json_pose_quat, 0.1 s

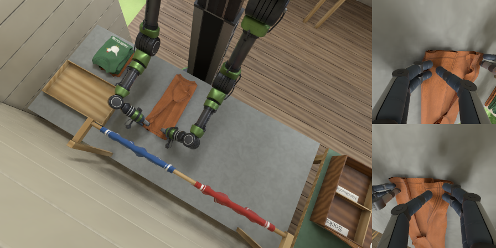R 582 -65 42, -1 33 -94, 3 -94 -33, 19, tips 0 -12 145, 12 26 151, -12 24 151. L 567 73 23, 2 -40 -92, 3 -92 40, 6, tips 0 12 146, 12 -11 146, -12 -11 147. Base. Camera 726 236 1157, -23 -8 -97, -50 86 5
{"right": {"position": [0.582, -0.065, 0.042], "rotation": [0.167, -0.986, -0.017, 0.004], "gripper": 0.019, "thumb": [0.000, -0.012, 0.145], "index": [0.012, 0.026, 0.151], "middle": [-0.012, 0.024, 0.151]}, "left": {"position": [0.567, 0.073, 0.023], "rotation": [0.205, 0.979, 0.016, 0.005], "gripper": 0.006, "thumb": [0.000, 0.012, 0.146], "index": [0.012, -0.011, 0.146], "middle": [-0.012, -0.011, 0.147]}, "base": [0.000, 0.000, 0.000]}

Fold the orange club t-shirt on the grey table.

{"right": {"position": [0.582, -0.078, 0.059], "rotation": [0.087, -0.996, -0.012, 0.003], "gripper": 0.008, "thumb": [0.000, -0.011, 0.145], "index": [0.012, 0.012, 0.147], "middle": [-0.012, 0.012, 0.147]}, "left": {"position": [0.567, 0.073, 0.021], "gripper": 0.008, "thumb": [0.000, 0.012, 0.145], "index": [0.012, -0.013, 0.148], "middle": [-0.012, -0.014, 0.148]}}
